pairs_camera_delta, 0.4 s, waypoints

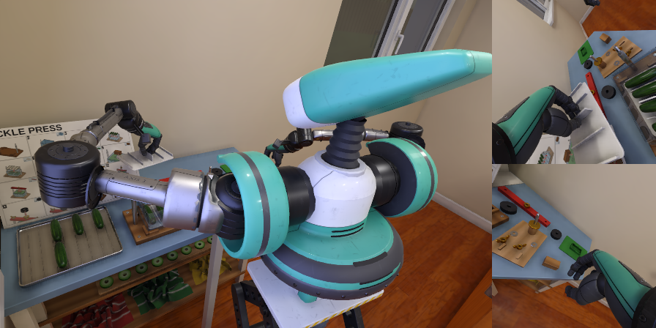R 98 16 1089, -14 84 52, -57 -50 65, 18, tips 15 30 125, 24 63 125, 6 63 126, -10 40 66, -21 39 60. L -344 -42 959, -38 67 64, -63 32 -71, 0, tips 15 -39 124, 24 -53 125, 6 -54 125, -10 -43 56, -22 -42 51. Base. Camera 718, 15 -84 -52

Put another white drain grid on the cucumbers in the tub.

R: position x=+1 y=+0 z=+1 rotation rx=-0.1 ry=-0.1 rz=+0.1 grip=+1 thumb thumb_x=+0 thumb_y=-1 thumb_z=+0 middle middle_x=+0 middle_y=+1 middle_z=+0 ring ring_x=+0 ring_y=+0 ring_z=+0 little little_x=+0 little_y=+0 little_z=+0 | L: position x=+2 y=-1 z=+1 rotation rx=+0.5 ry=-0.5 rz=+0.0 grip=-1 thumb thumb_x=+1 thumb_y=-8 thumb_z=-2 index index_x=-1 index_y=+4 index_z=-2 middle middle_x=+0 middle_y=+3 middle_z=-1 ring ring_x=+0 ring_y=+0 ring_z=+0 little little_x=+0 little_y=+0 little_z=+0 | base forward=-3 left=+7 turn_left=+0.6
